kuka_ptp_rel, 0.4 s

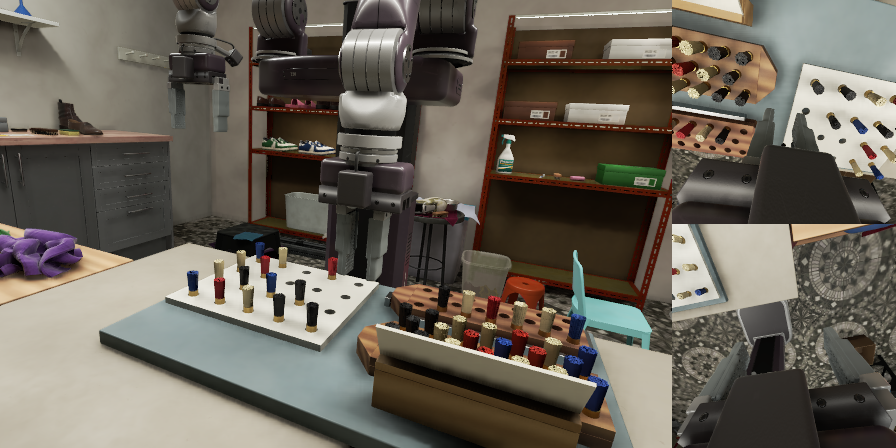R joints 3 23 22 130 -1 5 -2, 319 -201 248, 0 0 -100, 0 -100 0, 94. L joints 3 55 36 63 -1 26 -2, 502 214 107, 0 0 -100, 1 -100 0, 25. Torso joints 901. Base. Camera 915 362 270, -88 -39 -25, -42 91 6

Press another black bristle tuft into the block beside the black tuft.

R: PTP_REL {A1 -0.06, A2 0.02, A3 0.00, A4 -0.03, A5 -0.02, A6 0.02, A7 0.08}
L: PTP_REL {A1 -4.23, A2 12.15, A3 -6.04, A4 -10.76, A5 -0.09, A6 4.66, A7 4.32}
